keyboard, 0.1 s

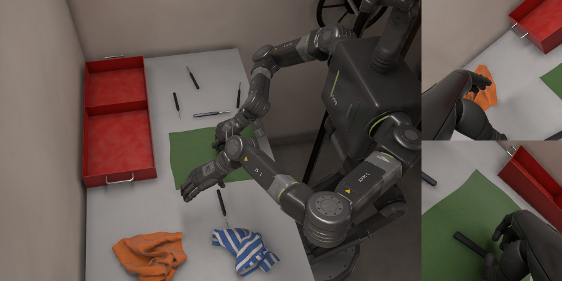R 61 1202 905, 1 100 0, -98 1 -22, 12, tips 17 28 106, 17 66 108, 6 43 74, -10 40 66, -22 39 60. L -19 1070 655, 0 100 0, 98 0 19, 96, tips 15 12 123, 21 -106 124, 4 -106 125, -13 -107 122, -28 -104 102. Base. Camera 1234, 0 79 62, 100 0 0

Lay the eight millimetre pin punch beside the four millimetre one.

R> a3 r2 w10 q4
